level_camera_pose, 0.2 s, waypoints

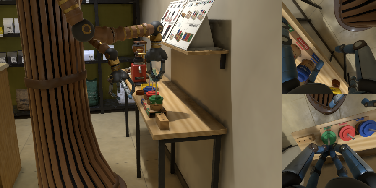R 80 358 1583, 0 100 0, 77 0 64, 1, tips 0 -10 177, 10 0 177, 0 10 177, -11 0 177. L -113 510 1747, 27 96 -3, -91 24 -34, 60, tips 0 40 171, 146 0 157, 0 -39 171, -143 0 160. Base. Camera 578, 0 27 96, 100 2 0
R520590646500600500577500564001t500500500i500500500m500500500r500500500 L472627687527596497409524466060t500500500i500500500m500500500r500500500 B500500500

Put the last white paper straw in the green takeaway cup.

R520598646500600500577500564000t500517489i475500482m500474482r525500482 L472627687527596497409524466059m499500499r496500496
